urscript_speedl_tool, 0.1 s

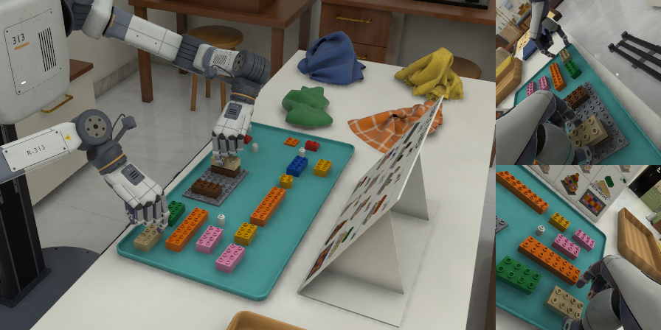R -191 748 965, 0 100 0, 90 0 -43, 30, tips 15 15 125, 15 78 126, 6 44 74, -10 40 66, -22 39 60. L -39 747 1222, 1 100 -1, 44 0 90, 15, tips 18 -26 124, 17 -67 125, 7 -45 63, -11 -43 56, -22 -42 51. Camera 800, 1 53 85, 100 -2 0

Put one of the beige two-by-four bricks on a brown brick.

speedl(in_tool([0.000, 0.000, 0.000, 0.00, 0.00, 0.00]), a=5) # right
rq_move(173) # right
set_thumb([0.000, 0.000, 0.000]) # right
set_index([0.000, 0.000, 0.000]) # right
set_middle([0.000, 0.000, 0.000]) # right
set_ring([0.000, 0.000, 0.000]) # right
set_little([0.000, 0.000, 0.000]) # right
speedl(in_tool([0.000, 0.001, -0.022, 0.00, 0.00, 0.00]), a=5) # left
rq_move(211) # left
set_thumb([-0.001, 0.013, 0.000]) # left
set_index([-0.003, -0.031, 0.000]) # left
set_middle([0.000, 0.000, 0.000]) # left
set_ring([0.000, 0.000, 0.000]) # left
set_little([0.000, 0.000, 0.000]) # left
